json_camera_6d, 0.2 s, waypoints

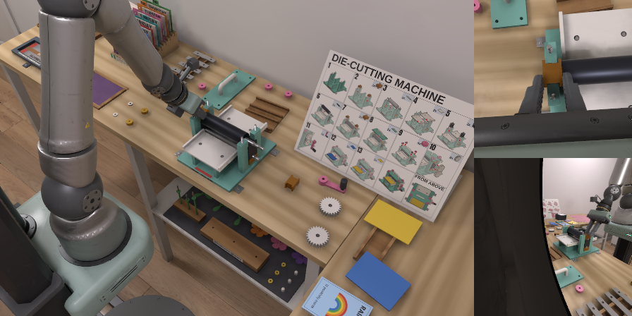R -110 -128 1271, 35 27 89, 78 44 -44, 25. Camera 981, -5 -67 -74
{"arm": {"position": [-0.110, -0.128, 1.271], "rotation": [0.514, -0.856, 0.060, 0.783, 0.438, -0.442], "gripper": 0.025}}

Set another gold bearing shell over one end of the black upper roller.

{"arm": {"position": [-0.109, -0.129, 1.271], "rotation": [0.513, -0.856, 0.059, 0.783, 0.438, -0.442], "gripper": 0.035}}
